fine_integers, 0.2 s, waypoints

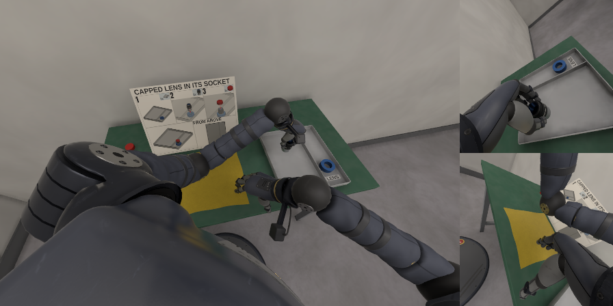R 284 77 125, 1 0 -100, 0 100 0, 96, tips 15 -12 123, 21 106 124, 4 106 125, -13 107 122, -28 104 102. L 559 75 130, -1 0 -100, -86 51 1, 32, tips 16 -22 124, 21 -69 126, 4 -69 125, -12 -62 122, -28 -64 110. Base. Head 36 56. Camera 108 41 637, 45 33 -83, 58 -81 0
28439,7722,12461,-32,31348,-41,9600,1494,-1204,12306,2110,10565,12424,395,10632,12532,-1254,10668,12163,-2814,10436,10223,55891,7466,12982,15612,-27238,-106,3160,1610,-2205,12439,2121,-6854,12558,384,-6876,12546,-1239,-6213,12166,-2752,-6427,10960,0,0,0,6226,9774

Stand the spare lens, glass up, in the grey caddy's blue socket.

28414,7739,12492,102,31352,-31,9600,1492,-1200,12307,2112,10562,12425,393,10631,12533,-1256,10666,12164,-2815,10434,10224,58135,2647,12666,15941,-27105,56,1672,1608,-4205,11939,2058,-5730,12252,479,-6068,12256,-1241,-6209,12168,-2747,-6424,10962,77,0,3,6224,9774
